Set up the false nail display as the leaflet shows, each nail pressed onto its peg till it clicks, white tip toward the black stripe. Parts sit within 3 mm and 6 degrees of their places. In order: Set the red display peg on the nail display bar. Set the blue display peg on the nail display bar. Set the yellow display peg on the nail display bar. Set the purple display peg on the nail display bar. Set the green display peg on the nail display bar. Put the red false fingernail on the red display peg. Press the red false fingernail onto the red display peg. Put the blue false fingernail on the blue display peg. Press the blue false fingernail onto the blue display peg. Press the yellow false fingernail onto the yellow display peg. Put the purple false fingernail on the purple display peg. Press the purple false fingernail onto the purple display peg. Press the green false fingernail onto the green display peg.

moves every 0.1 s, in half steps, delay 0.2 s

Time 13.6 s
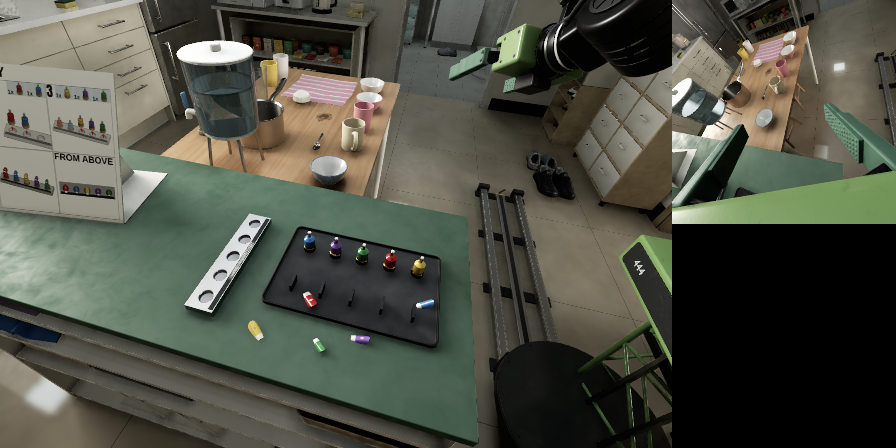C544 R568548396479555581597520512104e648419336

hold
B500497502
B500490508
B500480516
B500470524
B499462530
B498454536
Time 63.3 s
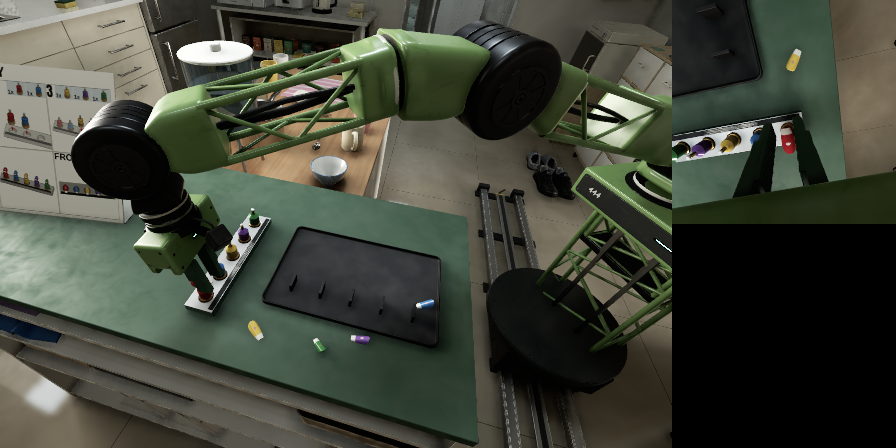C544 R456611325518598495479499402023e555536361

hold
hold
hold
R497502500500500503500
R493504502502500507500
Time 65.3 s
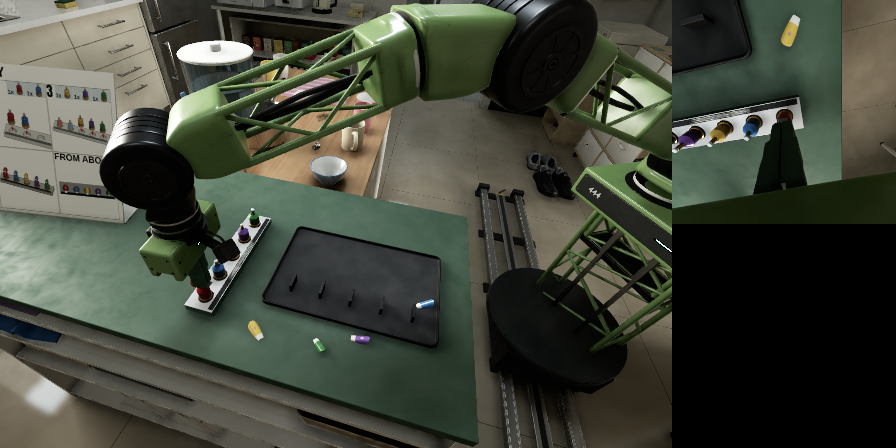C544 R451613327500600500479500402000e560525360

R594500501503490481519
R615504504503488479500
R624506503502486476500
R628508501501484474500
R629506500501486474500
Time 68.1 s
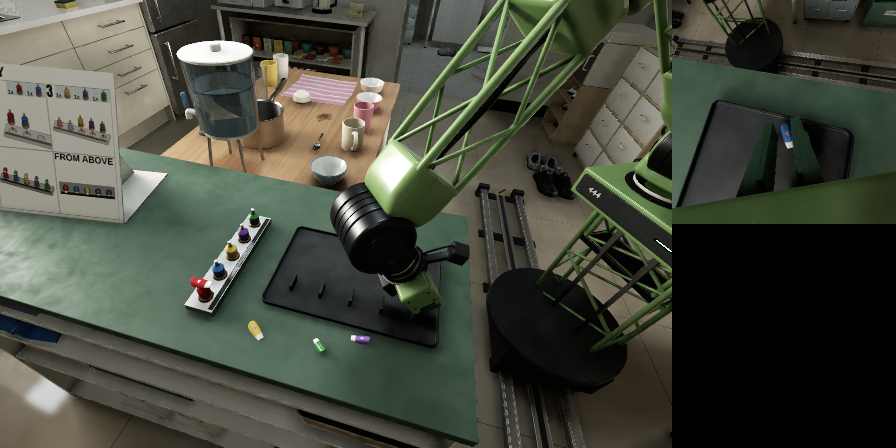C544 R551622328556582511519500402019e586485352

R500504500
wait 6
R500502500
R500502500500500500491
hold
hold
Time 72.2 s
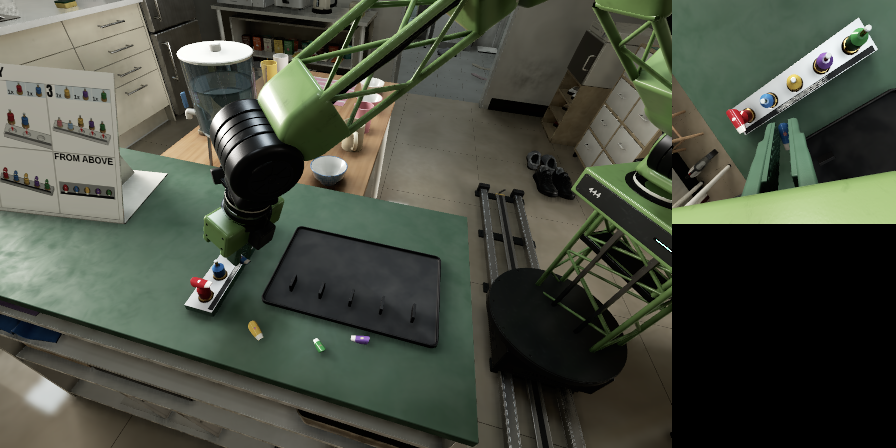C544 R456609339467594512541503591013e575494363

R472510502508478506500
R487510502503490503500
hold
R500500500
hold
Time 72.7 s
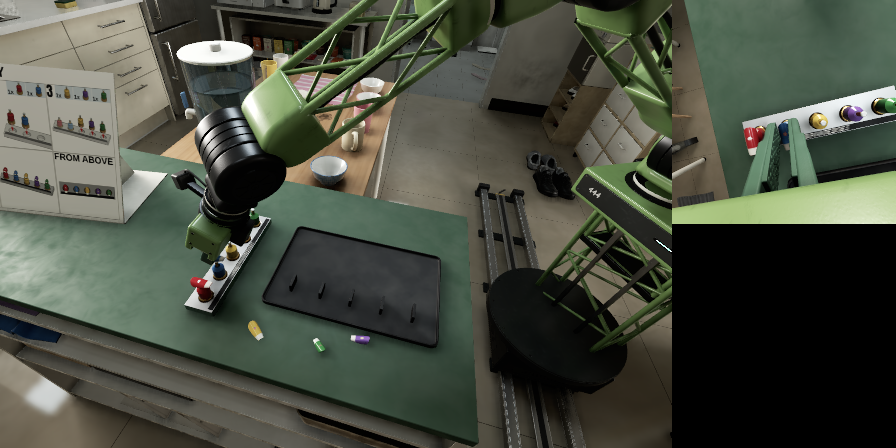C544 R450610339461591511526500596013e572498363

hold
hold
hold
R499504502497502495500
R497508500496502489500
R497512500498502490500
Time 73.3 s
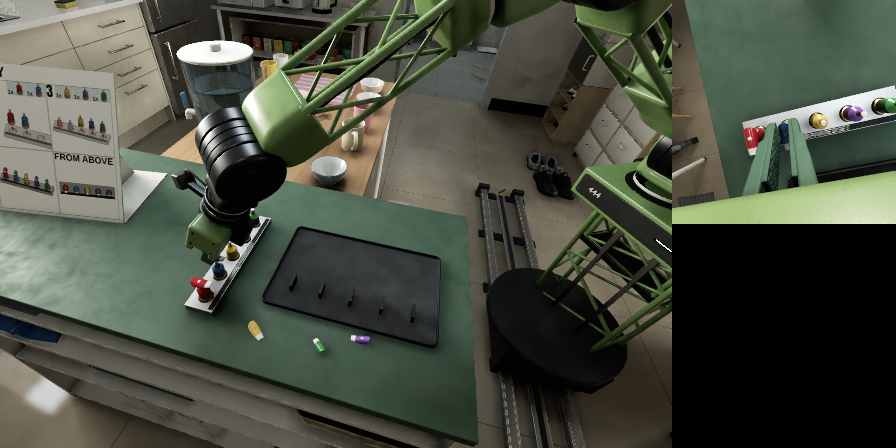C544 R450610339464593510527500596013e572499364

R500510500
R500508500498500499500
R500508500498500499510
R500506500500500500507
hold
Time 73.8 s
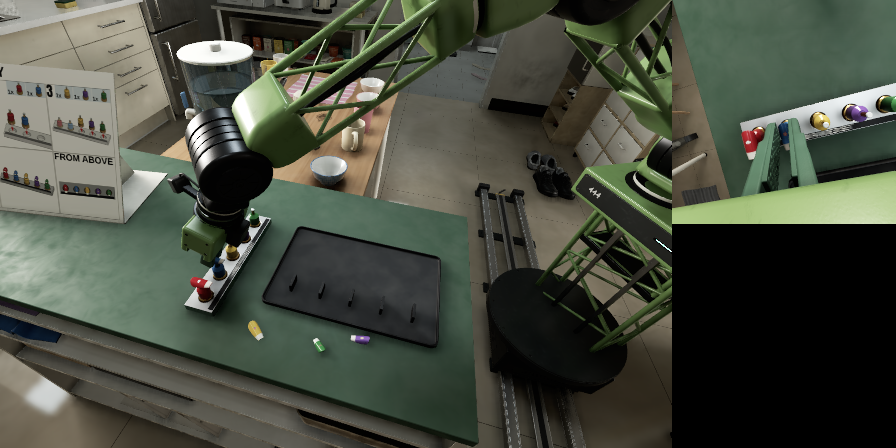C544 R450613339467594509528500596014e570502364

hold
R500498500
R500494500
R500490500
R500488500
R500488500
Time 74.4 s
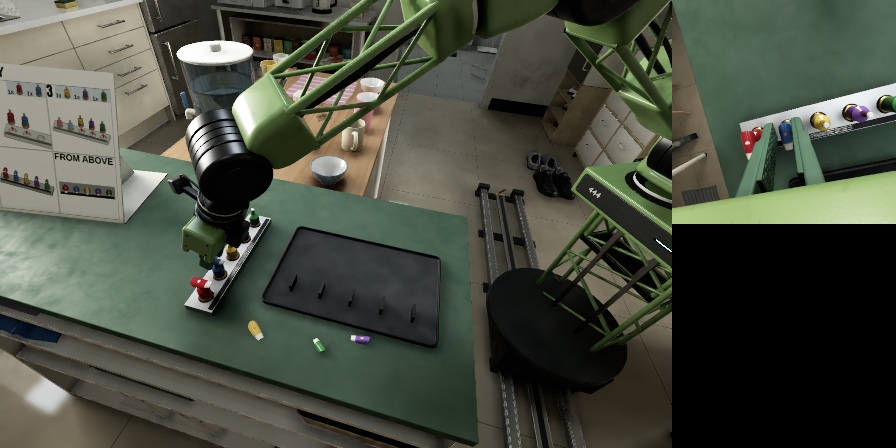C544 R450612339467594509528500596020e570501364

R500492500
hold
R500500500500500500480
hold
hold
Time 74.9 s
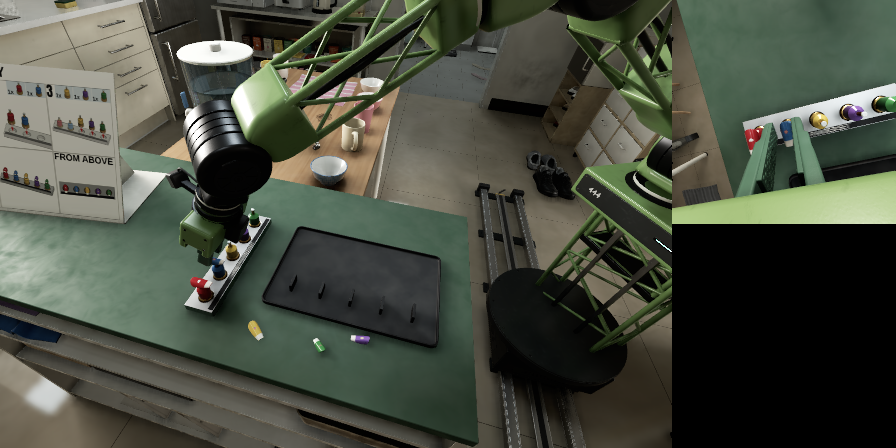C544 R450610339467594509528500596020e570501364

hold
R500502500
R499506502
R496510502
R497512500
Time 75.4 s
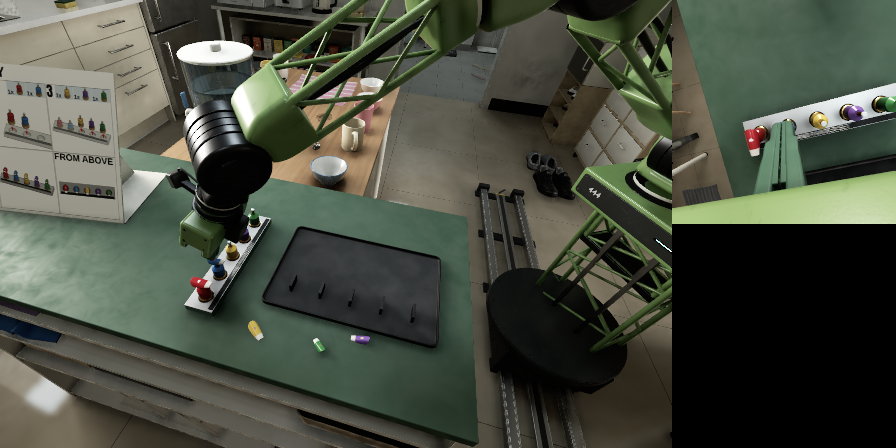C544 R450610339467594509528500596000e570501364

R500510500
R500510500
R498514499
R500516500
R500518500
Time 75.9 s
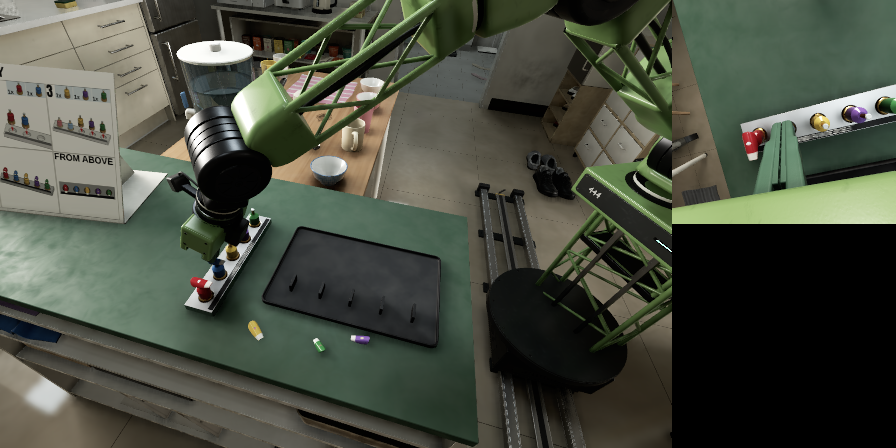C544 R449612340467594509528500596000e569502364

hold
hold
R500508500
R500496500
R500476500
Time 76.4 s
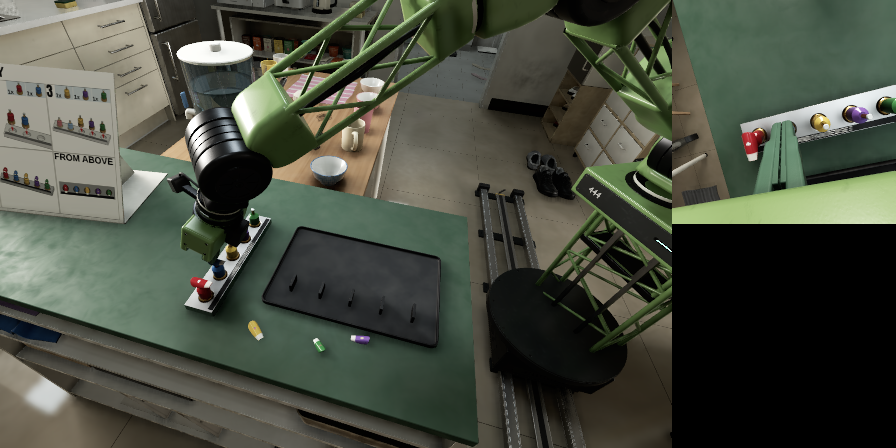C544 R449612340466594509528500596000e570502364

R501458498
R508458494500506500500
R513474485503514500500
R525498474507524501500
R534520463510532503524
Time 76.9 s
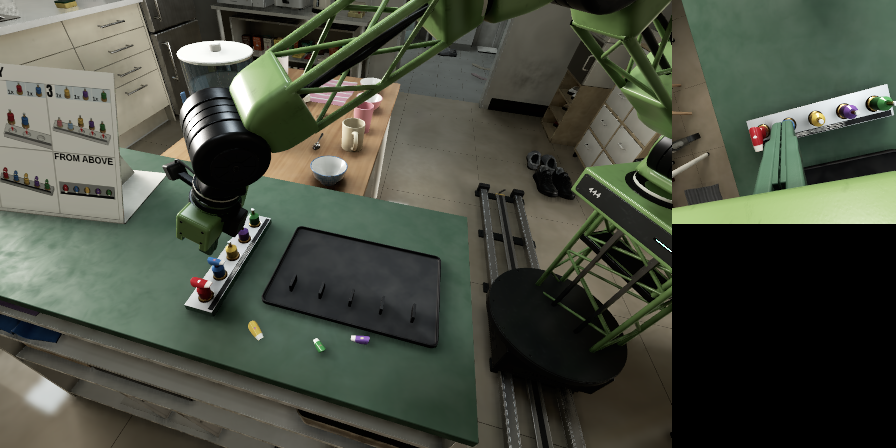C544 R450605339467594511531500595000e572498363

R540530456510536506500
R542532457509538511500
R543532455511538515500
R542532454513536516500
R538528459511532518500
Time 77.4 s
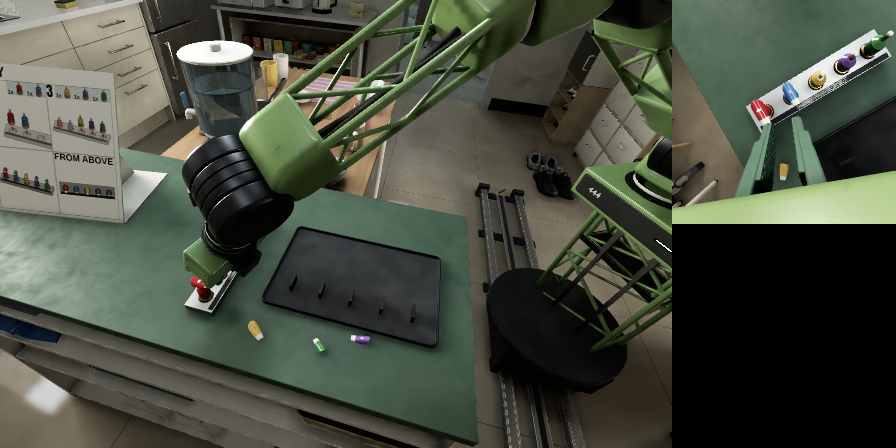C544 R460611328468590529560496580024e576501348

R531524466509528518500
R521520476505518512500
R512520486503510508500
R507512495
hold
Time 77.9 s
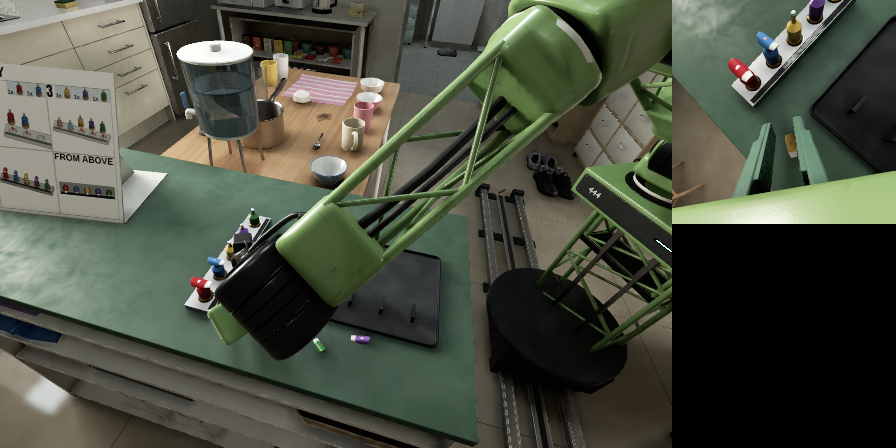C544 R469618318464582545578500562024e579506336

hold
hold
hold
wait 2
R500508500
R500518500
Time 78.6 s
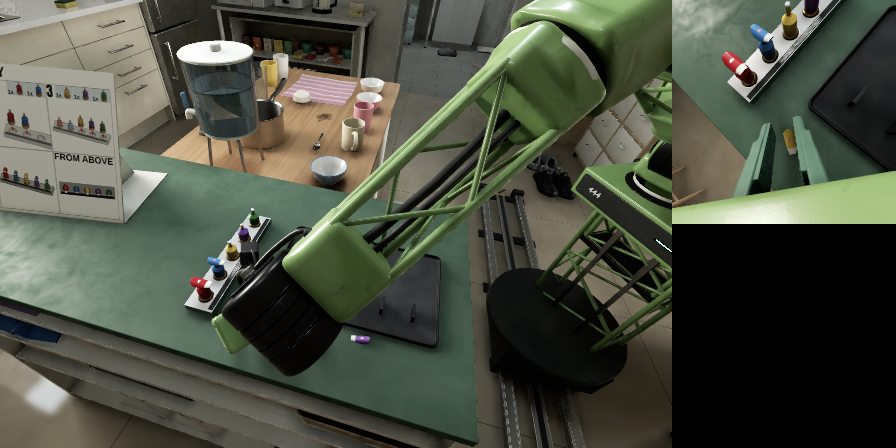C544 R469619318464582545578501562024e579506336

R500524500
R499526502
R500520500
R500512500
R500504500
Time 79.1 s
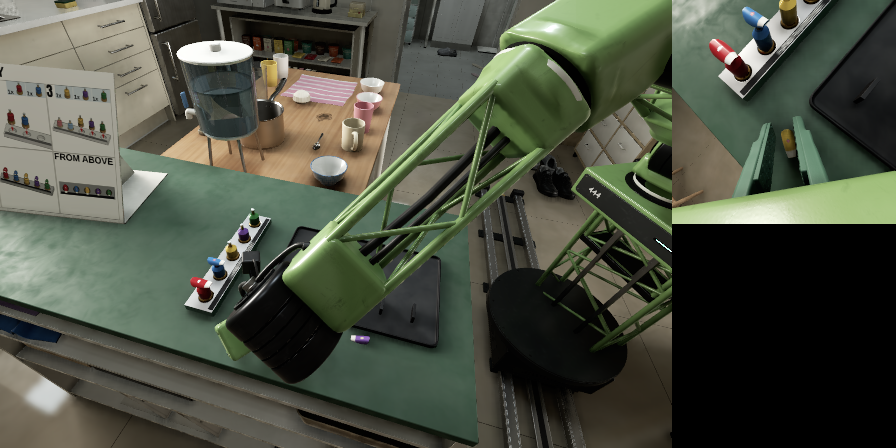C544 R469625318464582545578500562024e577509335

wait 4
R500502500
hold
R500500500
R499500502498500499476
hold
R500500500
hold
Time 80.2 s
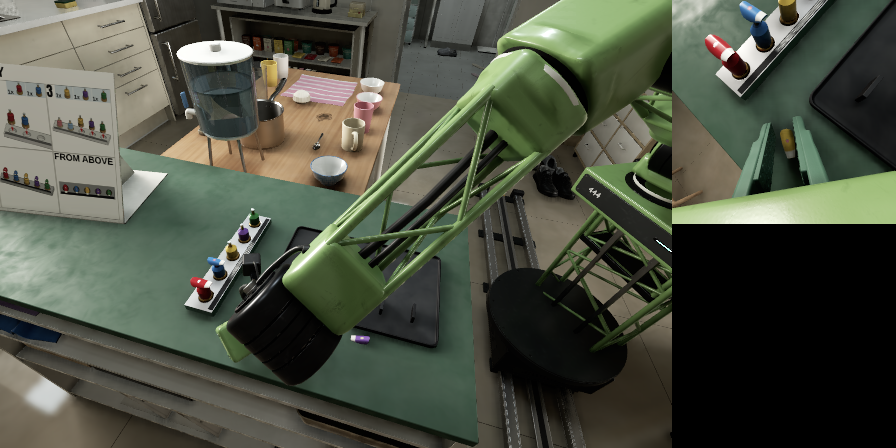C544 R469625318464582545578500562019e577509336

hold
hold
hold
hold
R500476500
R499454504501498498500
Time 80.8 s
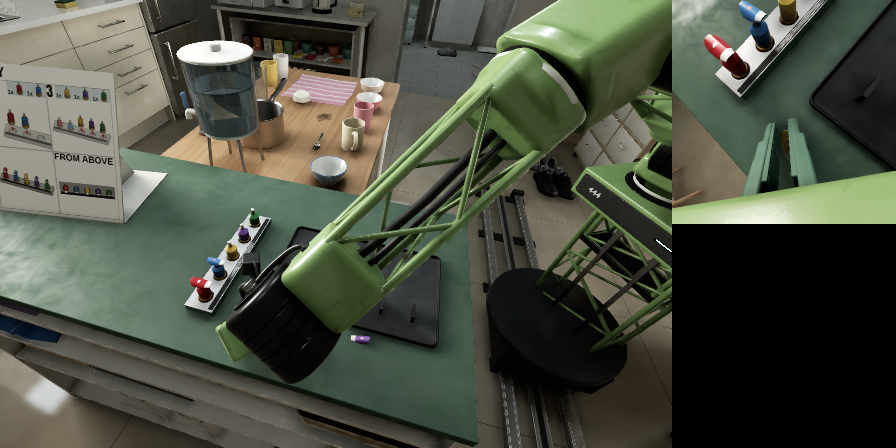C544 R469625318464582544578500562013e577509336

R493452515498492496500
R483466530495484490500
R473474550493474486500
R465472565492466485500
R459474573490460487500
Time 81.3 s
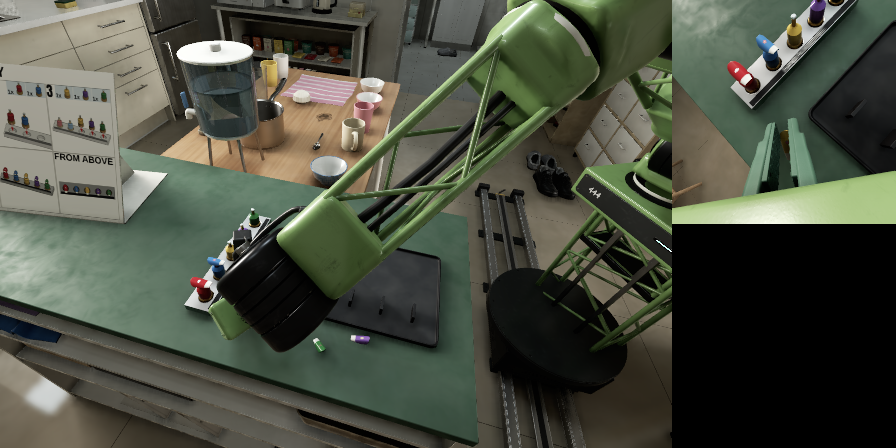C544 R466615323465585540572498569013e578501344

R458474574491458489500
R458472574491458495500
R457474571491460498500
R465480560494468500500
R474490543497476503500
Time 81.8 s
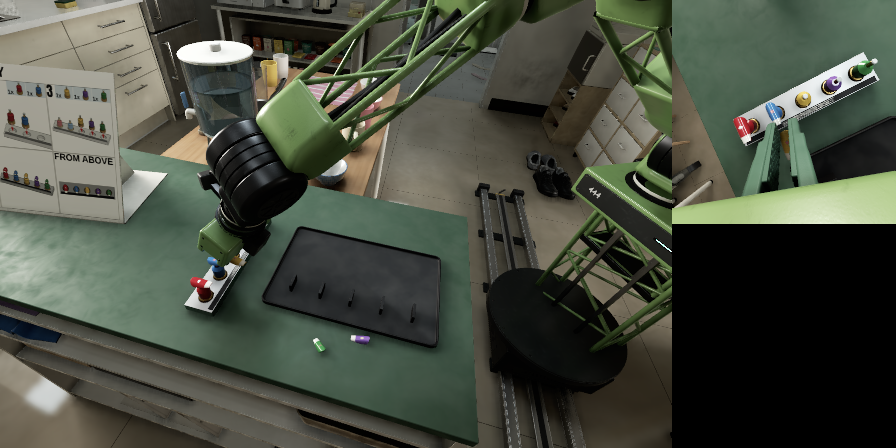C544 R455608343462591519541498591013e575493365

R486514522499486502500
R495530509
R499526502
hold
hold
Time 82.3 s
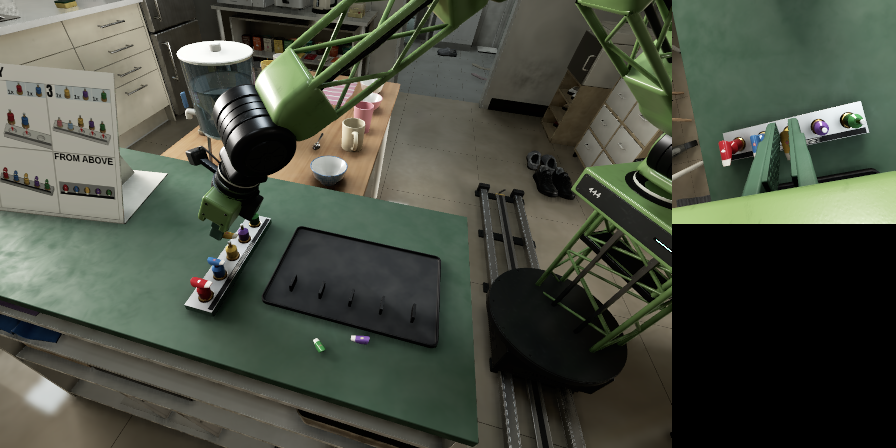C544 R450610351459591511527501596013e573494371

hold
hold
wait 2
R499504502
R499510502501502498500
R499512502
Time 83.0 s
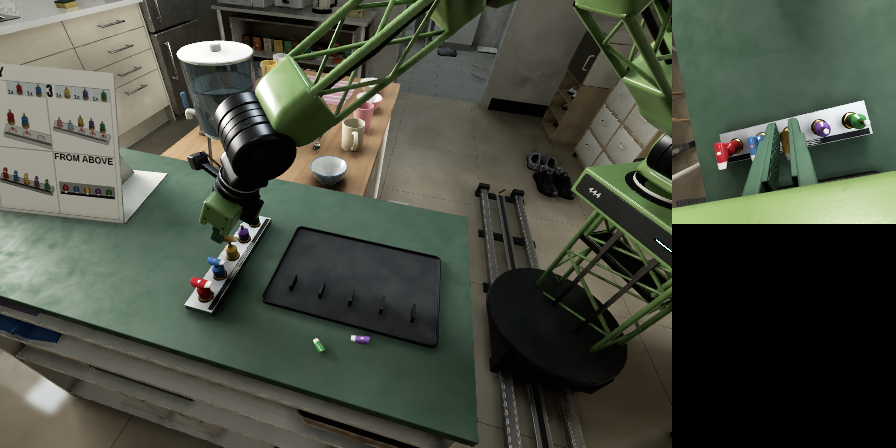C544 R451610352459591511527501596013e573494371

R498512499
R500510500498502499500
R500512500500502497500
R500510500500500497500
R500514500498500496500
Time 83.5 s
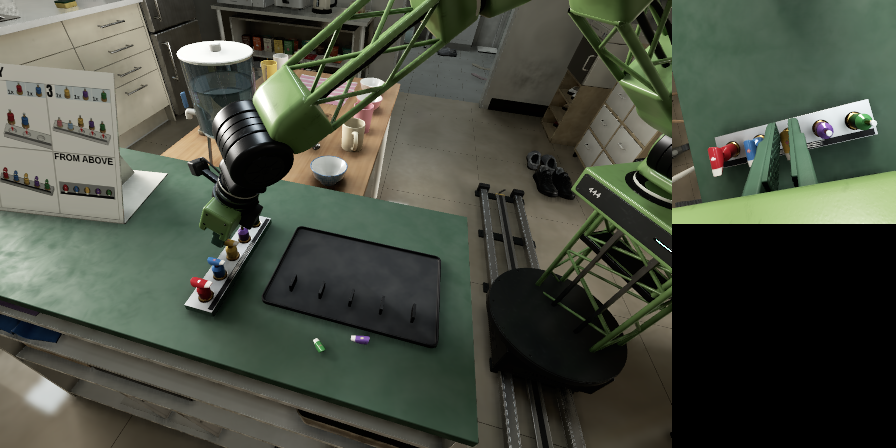C544 R450613352461591512528500596013e571496370

R500516500
R499516502500500497500
hold
R500516500
hold
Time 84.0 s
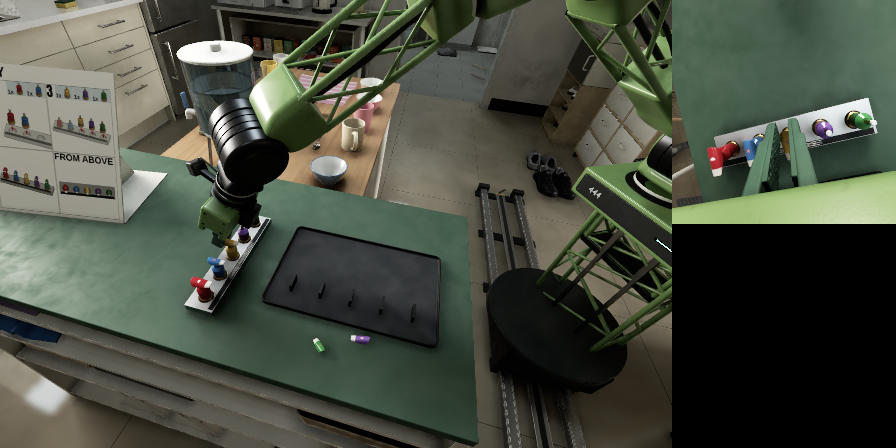C544 R450613352463592511528500596013e571497371

hold
R500508500
R500504500500500500511
R500502500
hold
hold
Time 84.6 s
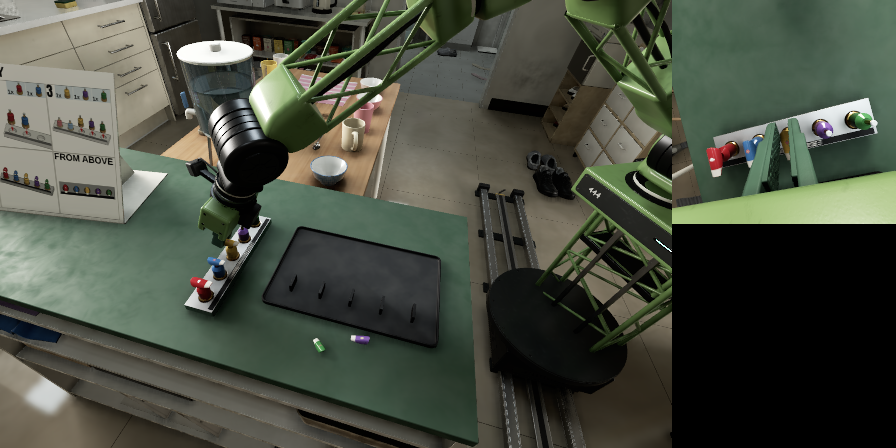C544 R450613352463592511528500596019e571497370

R500496500
R500476500
R504456498500502500500
R522460487494512498500
R542478473487524494514
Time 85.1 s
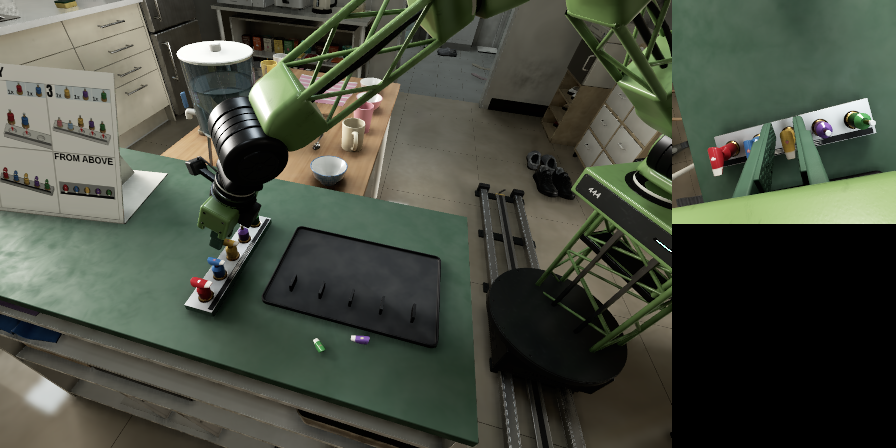C544 R451610352463592511529500596024e572494371

R570500455481542492500
R593516443478558489500
R605524435476564488500
R608526435476566485500
R610524433479566485500
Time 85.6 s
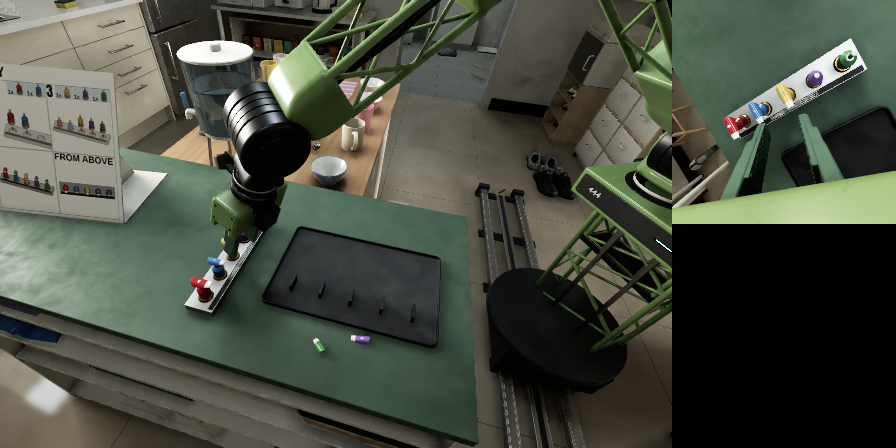C544 R468608340472596508562511578038e580486364

R610524433483568483500
R610524433486568483500
R608526435487568484500
R603522438490564484500
R592520444492558485500
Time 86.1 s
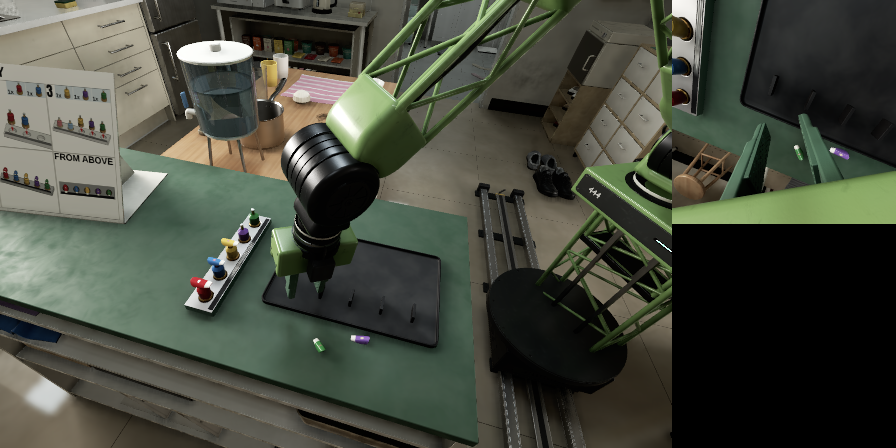C544 R498615322489599503597510522038e589479354

R565522461495540488500
R535518477498522493500
R513512490498510496500
R504504498
hold
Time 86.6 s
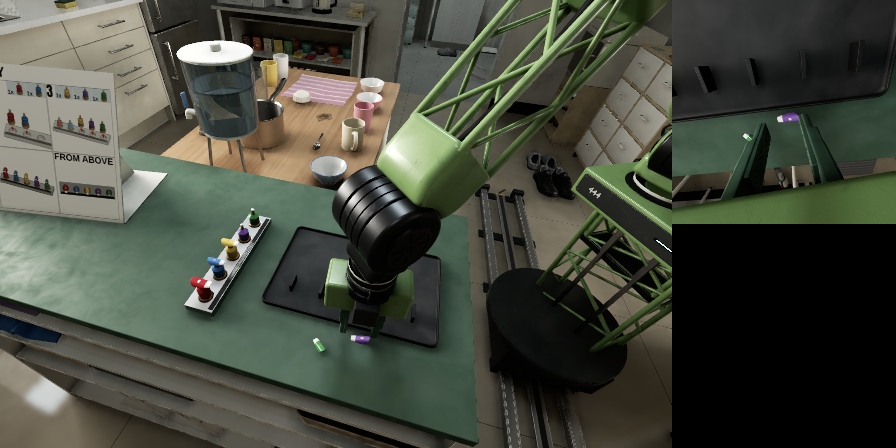C544 R516620311499600500599501483038e593478348

R500502500501500498500
hold
hold
hold
R500508500
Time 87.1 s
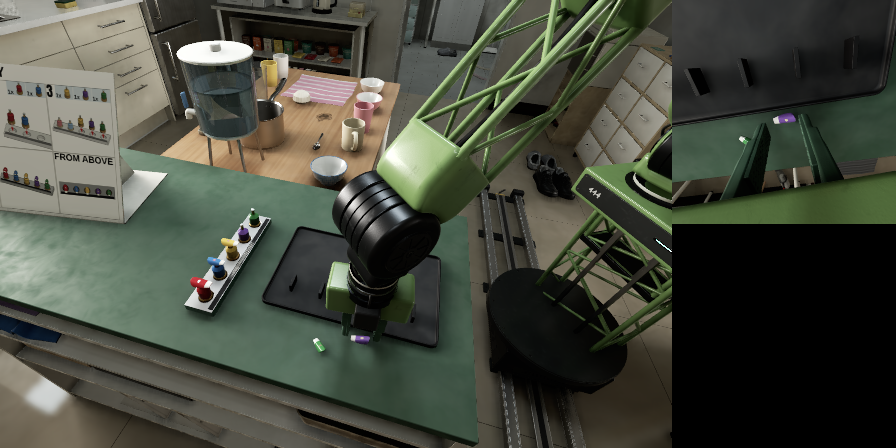C544 R516620311500600500598500483038e593479348

R500516500
R500524500
R500524500499502502500
R500518500
R500510500
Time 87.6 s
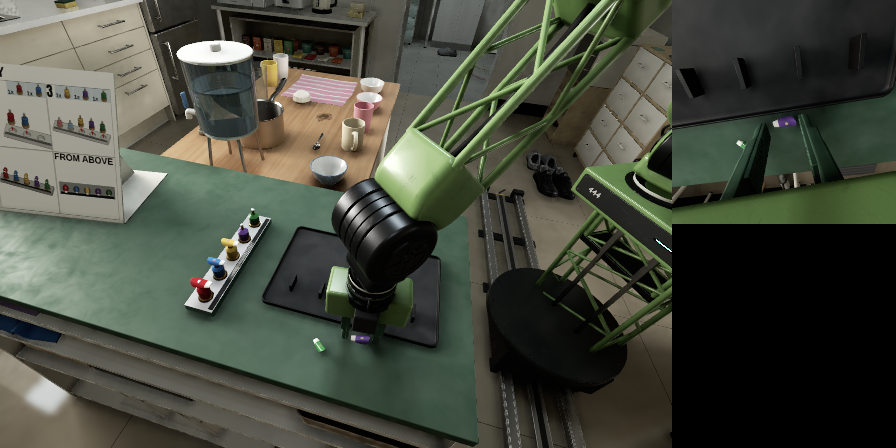C544 R516624311500600500598500482038e591481347

R500506500
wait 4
R500502500
hold
R500500500
R500500500500500500489
hold
hold
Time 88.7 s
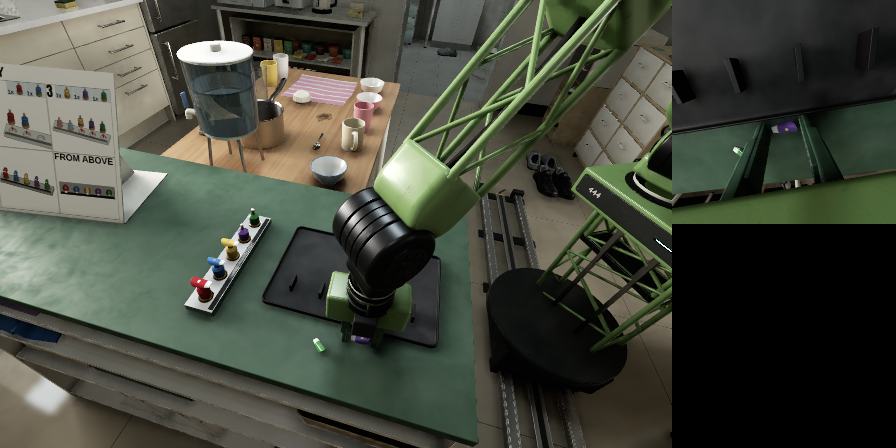C544 R516626311500600500598500482038e590482347

hold
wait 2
R499480502500502500500
R496464505500508500500
R486468514501526498500
R472486524501544496500
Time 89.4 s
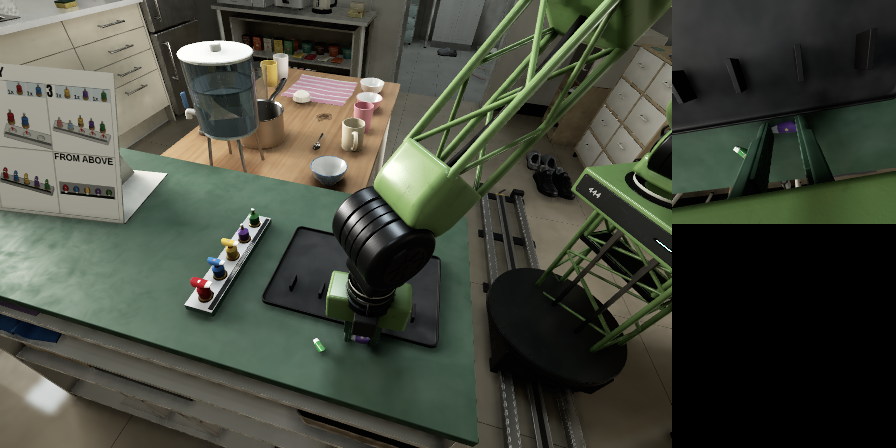C544 R516623311500600500598500480029e592479348

R464492533502560494500
R460486537504570493500
R458486540504574493500
R455490540505574494500
R455488540505574494500
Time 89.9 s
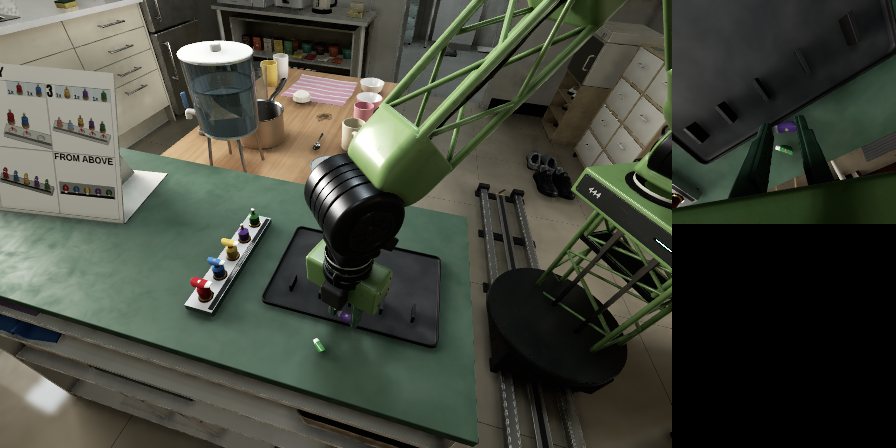C544 R508618319505600501575497434029e586483355

R455488540507574495500
R457486542507574495500
R456486539507574495500
R456490539507574495500
R456488539510574495500
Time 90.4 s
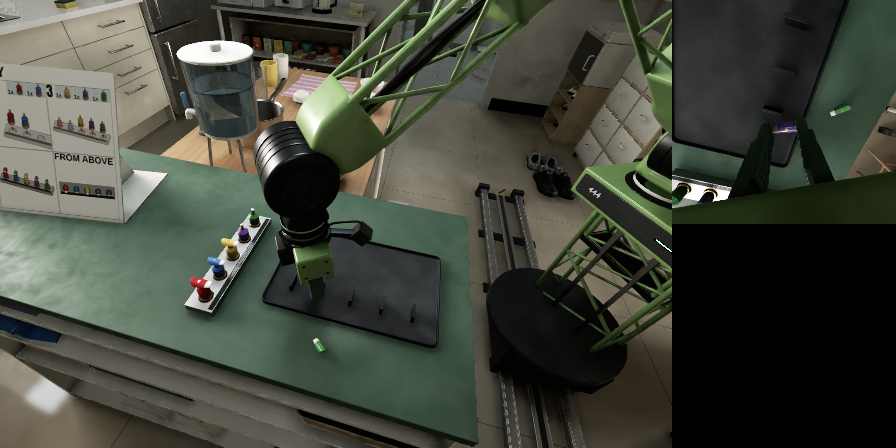C544 R495614330511599501513499401029e579489362

R456486539510572495500
R455488540510572495500
R455488540510572495500
R456486539510572495500
R455488540510572495500
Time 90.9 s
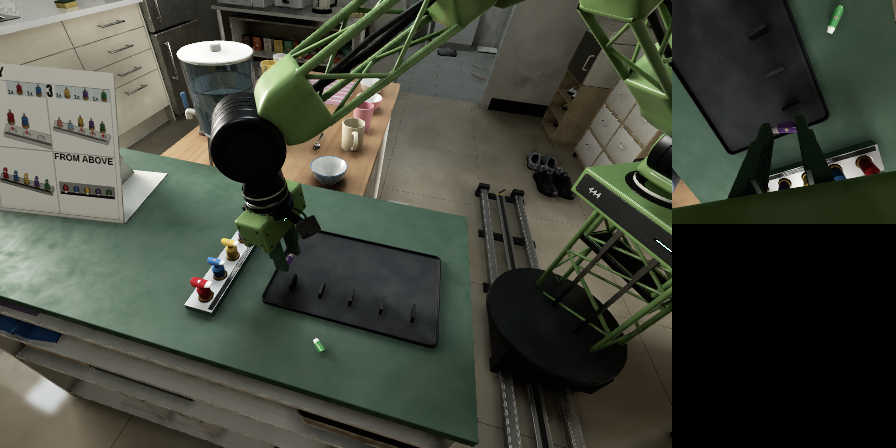C544 R483611342517599499445509417029e571497370

R453490539511572496500
R456488539511570496500
R456488539512570495500
R453486539512570495500
R455490538511568496500
